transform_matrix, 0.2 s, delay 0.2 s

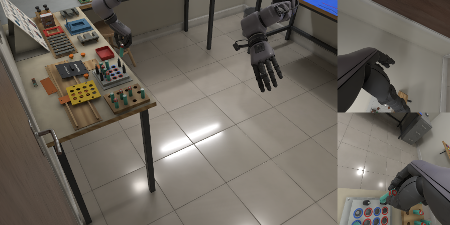R 162 -385 962, 13 -14 -98, -34 92 -18, 11, tips 15 33 124, 21 59 126, 5 59 125, -12 42 56, -28 39 51. L 480 332 1126, 34 53 -78, -92 2 -39, 96, tips 15 12 123, 26 -105 124, 5 -106 125, -16 -106 122, -40 -102 103. Base. Camera 1366 306 1778, -68 -25 -69, -33 94 -2
right matrix: -0.932 -0.338 0.134 0.162 -0.355 0.924 -0.142 -0.385 -0.076 -0.180 -0.981 0.962; gripper: 0.011; thumb: 0.015 0.033 0.124; index: 0.021 0.059 0.126; middle: 0.005 0.059 0.125; ring: -0.012 0.042 0.056; little: -0.028 0.039 0.051
left matrix: 0.187 -0.922 0.339 0.480 -0.849 0.021 0.528 0.332 -0.494 -0.387 -0.779 1.126; gripper: 0.096; thumb: 0.015 0.012 0.123; index: 0.026 -0.105 0.124; middle: 0.005 -0.106 0.125; ring: -0.016 -0.106 0.122; little: -0.040 -0.102 0.103
base: 0.000 0.000 0.000

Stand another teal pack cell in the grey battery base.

right matrix: -0.991 -0.131 0.019 0.206 -0.131 0.991 -0.029 -0.440 -0.015 -0.031 -0.999 0.955; gripper: 0.000; thumb: 0.016 0.044 0.121; index: 0.021 0.053 0.123; middle: 0.005 0.053 0.123; little: -0.027 0.039 0.051
left matrix: 0.188 -0.922 0.338 0.480 -0.849 0.021 0.528 0.332 -0.494 -0.386 -0.779 1.126
